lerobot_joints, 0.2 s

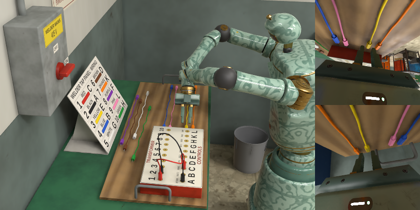R joints 122 12 -120 83 139 -131 20, 574 -196 50, 0 -66 -75, 100 2 -1, 22. L joints 124 15 -120 85 138 -125 18, 570 196 50, -1 59 -81, -100 -2 0, 21. Torso joints 182. Base. Camera 509 1782 993, 11 -87 -48, -99 -13 1
{"right_j1.pos": 122.1, "right_j2.pos": 12.2, "right_j3.pos": -120.1, "right_j4.pos": 82.6, "right_j5.pos": 139.1, "right_j6.pos": -130.9, "right_j7.pos": 19.9, "right_grip.pos": 20, "left_j1.pos": 123.8, "left_j2.pos": 14.8, "left_j3.pos": -119.8, "left_j4.pos": 84.7, "left_j5.pos": 138.3, "left_j6.pos": -124.7, "left_j7.pos": 17.6, "left_grip.pos": 19, "t1.pos": 182.2, "forward.pos": 0.0, "left.pos": 0.0, "turn_left.pos": 0.0}

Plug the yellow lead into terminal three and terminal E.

{"right_j1.pos": 120.7, "right_j2.pos": 10.9, "right_j3.pos": -122.0, "right_j4.pos": 82.1, "right_j5.pos": 137.4, "right_j6.pos": -131.2, "right_j7.pos": 20.9, "right_grip.pos": 20, "left_j1.pos": 122.6, "left_j2.pos": 13.5, "left_j3.pos": -122.1, "left_j4.pos": 84.2, "left_j5.pos": 137.4, "left_j6.pos": -125.2, "left_j7.pos": 19.1, "left_grip.pos": 19, "t1.pos": 182.1, "forward.pos": 0.0, "left.pos": 0.0, "turn_left.pos": 0.0}
